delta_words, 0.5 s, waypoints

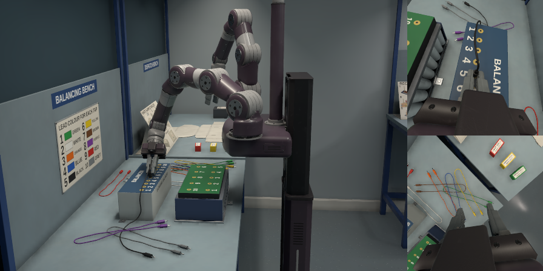R 34 365 2184, -19 97 16, 67 1 75, 50. L -224 564 1671, -8 69 -71, -99 0 12, 10. Base. Camera 696, 0 24 97, 100 2 0

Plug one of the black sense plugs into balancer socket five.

R right 0 tipaway 0 L down 1 away 1 tipaway 0 open 15 B500500500
